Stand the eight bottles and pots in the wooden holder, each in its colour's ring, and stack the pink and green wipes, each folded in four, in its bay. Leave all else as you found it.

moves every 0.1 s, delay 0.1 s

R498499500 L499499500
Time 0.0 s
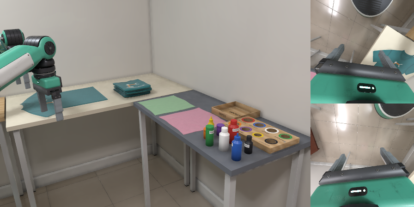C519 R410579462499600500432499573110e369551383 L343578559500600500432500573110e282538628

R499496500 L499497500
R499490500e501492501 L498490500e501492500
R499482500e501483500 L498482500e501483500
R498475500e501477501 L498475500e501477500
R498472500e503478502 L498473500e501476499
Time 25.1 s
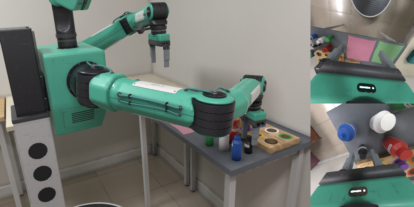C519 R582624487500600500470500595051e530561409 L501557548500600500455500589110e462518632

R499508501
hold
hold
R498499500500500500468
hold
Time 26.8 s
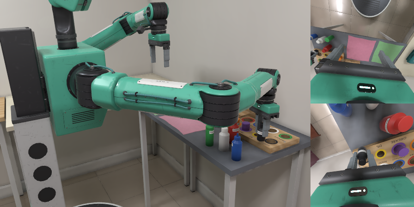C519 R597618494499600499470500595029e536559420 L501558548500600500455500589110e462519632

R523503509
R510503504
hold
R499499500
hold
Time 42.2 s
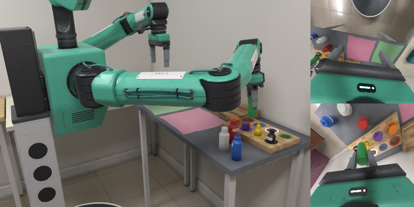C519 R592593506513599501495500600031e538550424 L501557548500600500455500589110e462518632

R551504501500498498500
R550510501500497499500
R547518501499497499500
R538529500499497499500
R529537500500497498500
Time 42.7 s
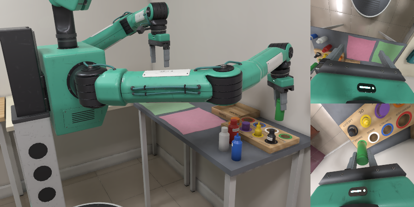C519 R619599507513599501490500599031e544552440 L501557548500600500455500589110e462518632

R516536499500498498500
R506528500
R500515500
hold
R498500500
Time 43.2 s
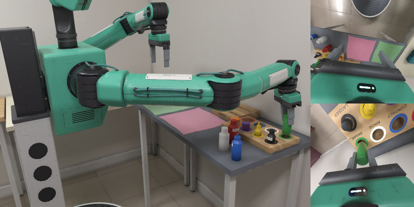C519 R625613507514599502487500599031e545558446 L501557548500600500455500589110e462518632

hold
hold
hold
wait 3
R498501501
R497504501
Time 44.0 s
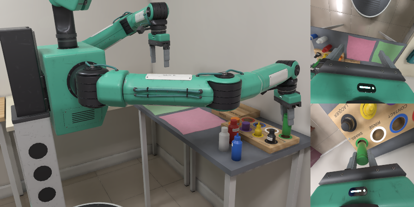C519 R625614506514599502487500599031e545559446 L501557548500600500455500589110e462518632

R497505501
R498504500
R499505500
R499507500
R498510500
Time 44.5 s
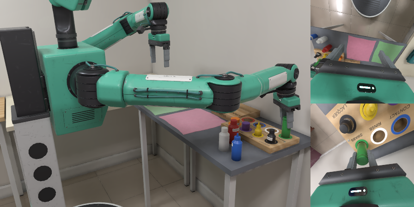C519 R625617507514599502487500599031e545560446 L501557548500600500455500589110e462518632

R498511500
R499507500
hold
hold
hold
R499500501500499500512
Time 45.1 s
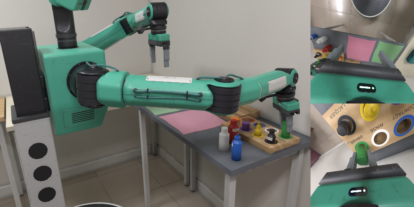C519 R625621507514599502487500599031e545562446 L501557548500600500455500589110e462518632

hold
hold
hold
hold
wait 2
R498485500
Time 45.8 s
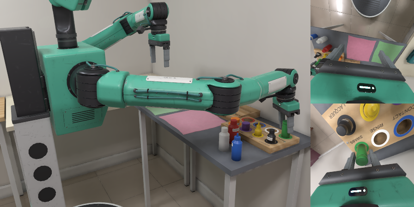C519 R625621507514599502487500599043e545562446 L501557548500600500455500589110e462518632

R497471500
R488462498499499501500
R475464496499498502500
R460476494499497503500
R448490491499496503515e490495464 Le501503500
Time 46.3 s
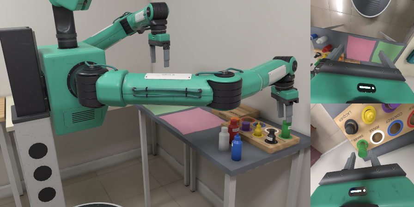C519 R620608506513599501485501599043e544556441 L501557548500600500455500589110e462518632

R443498490500496504500e487498461
R442500490500497504500
R442499491499497504500
R442499491499496504500
R442500491500497504500
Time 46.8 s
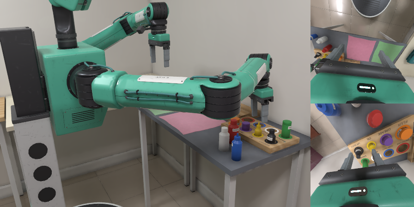C519 R592606500508600501479501598058e537555421 L501557548500600500455500589110e462519632

R442501491500497503500
R445500491499497503500
R452500492499497504500
R467503495499497504500
R482505498499497503500e498499496
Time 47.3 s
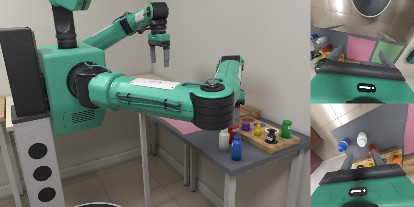C519 R564606495503600500473501596058e529556408 L501557548500600500455500589110e462519632

R492503500
R497500500500500501500
hold
hold
R498509501
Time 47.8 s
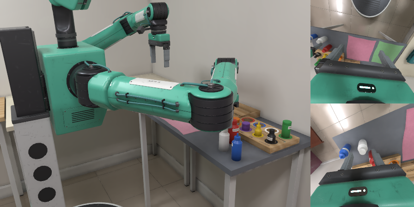C519 R559607494500600499471501596058e528556406 L501558548500600500455500589110e462519632

R499520501
R499529501501499500500
R500532501
R499528501
R499520501
